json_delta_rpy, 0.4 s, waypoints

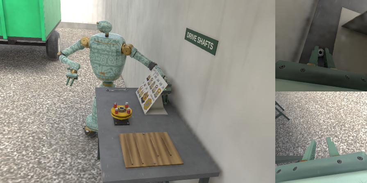R 456 -219 -14, 70 4 -71, 5 -100 0, 33. L 436 750 19, 51 31 -80, 53 -85 1, 16. Base. Camera 2260 973 890, -88 -24 -40, -30 95 10

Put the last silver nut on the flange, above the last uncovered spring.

{"right": {"position": {"x": -0.1, "y": -0.1, "z": 0.0}}, "left": {"position": {"x": -19.1, "y": -10.8, "z": 43.7}, "grip": 0.12}, "base": {"forward": 0.0, "left": 0.1, "turn_left": 0.0}}
